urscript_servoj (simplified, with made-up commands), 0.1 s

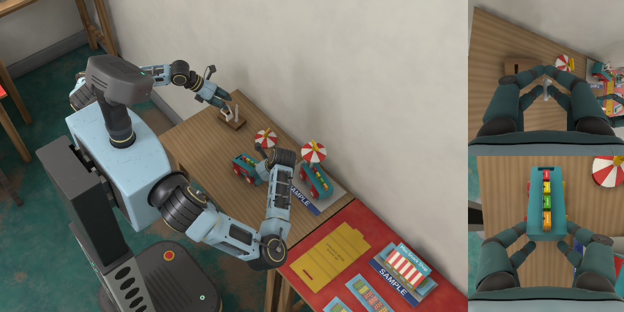R joints 34 40 -46 104 69 -79 45, 447 -107 78, 1 43 -90, 100 -3 0, 49, tips 19 -31 130, 19 34 131, -19 27 131, -19 -25 131. L joints 19 53 -32 112 56 -52 140, 532 194 122, 55 -42 -72, 7 -84 54, 0, tips 19 4 131, 19 -9 131, -19 -11 131, -19 8 131. Torso joints 718. Base. Camera -230 -840 1578, 35 46 -81, 78 -63 -2
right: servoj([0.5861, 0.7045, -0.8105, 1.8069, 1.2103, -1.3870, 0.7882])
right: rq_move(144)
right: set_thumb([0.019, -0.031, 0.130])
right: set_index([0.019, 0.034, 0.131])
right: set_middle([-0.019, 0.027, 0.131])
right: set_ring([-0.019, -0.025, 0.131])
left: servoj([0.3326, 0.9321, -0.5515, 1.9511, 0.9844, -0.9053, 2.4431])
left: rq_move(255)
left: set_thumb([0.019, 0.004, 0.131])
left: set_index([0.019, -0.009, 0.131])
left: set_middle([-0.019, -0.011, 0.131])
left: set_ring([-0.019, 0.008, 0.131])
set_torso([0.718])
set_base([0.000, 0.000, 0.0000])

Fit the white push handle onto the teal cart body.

right: servoj([0.5854, 0.7054, -0.8095, 1.8079, 1.2105, -1.3853, 0.7875])
right: rq_move(178)
right: set_thumb([0.019, 0.000, 0.120])
right: set_index([0.019, -0.014, 0.107])
right: set_middle([-0.019, -0.014, 0.109])
right: set_ring([-0.019, 0.013, 0.109])
left: servoj([0.2819, 0.8702, -0.5907, 2.1016, 0.8023, -0.9295, 2.5750])
left: set_thumb([0.019, 0.002, 0.129])
left: set_index([0.019, -0.004, 0.129])
left: set_middle([-0.019, -0.006, 0.129])
left: set_ring([-0.019, 0.003, 0.129])
set_base([0.000, 0.000, -0.0002])
